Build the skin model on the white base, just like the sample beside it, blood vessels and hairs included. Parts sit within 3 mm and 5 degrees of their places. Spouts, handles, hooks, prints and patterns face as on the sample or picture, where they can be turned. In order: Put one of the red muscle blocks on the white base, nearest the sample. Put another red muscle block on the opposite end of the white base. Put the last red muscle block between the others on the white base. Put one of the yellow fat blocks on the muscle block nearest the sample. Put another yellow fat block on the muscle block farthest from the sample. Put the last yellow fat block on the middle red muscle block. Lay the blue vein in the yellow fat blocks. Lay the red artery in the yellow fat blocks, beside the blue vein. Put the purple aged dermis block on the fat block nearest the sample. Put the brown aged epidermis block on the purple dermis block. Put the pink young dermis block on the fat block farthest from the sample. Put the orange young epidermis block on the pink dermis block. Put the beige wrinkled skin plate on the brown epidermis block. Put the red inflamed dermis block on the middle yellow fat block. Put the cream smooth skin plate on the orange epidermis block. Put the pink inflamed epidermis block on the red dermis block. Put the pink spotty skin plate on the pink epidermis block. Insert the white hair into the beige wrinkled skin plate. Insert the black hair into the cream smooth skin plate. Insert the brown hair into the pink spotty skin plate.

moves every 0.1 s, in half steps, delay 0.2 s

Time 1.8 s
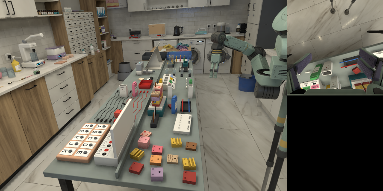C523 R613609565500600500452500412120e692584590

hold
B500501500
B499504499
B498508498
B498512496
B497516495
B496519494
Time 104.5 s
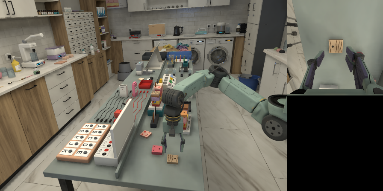C523 R521646424500600500402500520062e586585489

R500500502
R500500500
R500510500
R500530502
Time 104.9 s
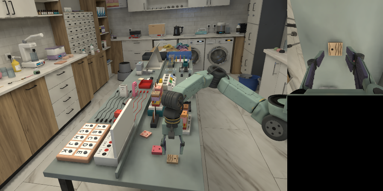C523 R521646423500600500402500520062e584586488

R500540502
R500536500
R500528500
R500522500
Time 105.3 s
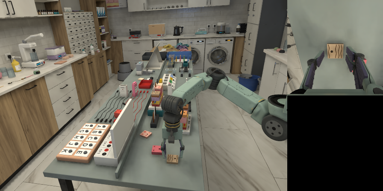C523 R521653423500600500402500520062e583588488

R500516500
hold
hold
hold
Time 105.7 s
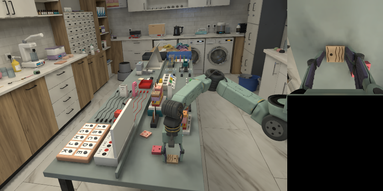C523 R521657423500600500402500520062e582590489

R500500502500500502460
R500500502500500500460
R500500500500500500460
R500500498500500500460
R500500500500500500460
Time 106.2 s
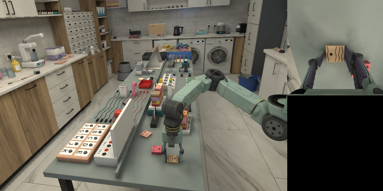C523 R521657423500600500402500520055e583590489

R500500500500500500490
R500500500500500500490
R500500500500500500490
R503486508
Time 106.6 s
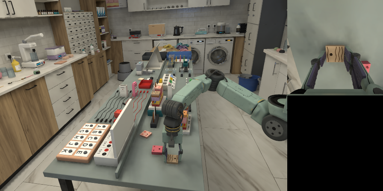C523 R521657423500600500402500520049e583590489

R507462521
R514440544
R525432570
R530434587500502500500
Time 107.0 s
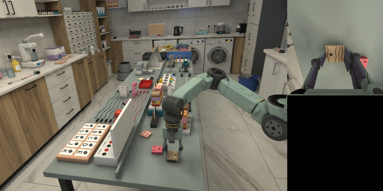C523 R522651426500600500402500520049e585589490

R533440597
R535444600500502498500
R535444598500504498500
R533444597
